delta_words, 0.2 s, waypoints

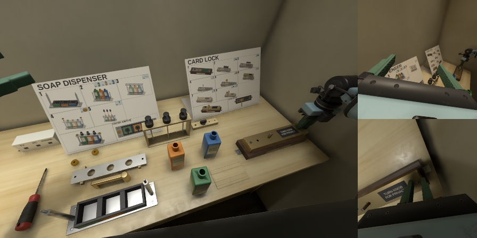R 543 476 385, 0 100 0, 100 0 6, 20. L -328 130 253, 55 7 83, 82 14 -55, 110. Base. Head -7 48. Camera 551, 0 74 67, 100 0 0

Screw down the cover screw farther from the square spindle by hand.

R up 2 tipaway 0 L right 0 B500500500
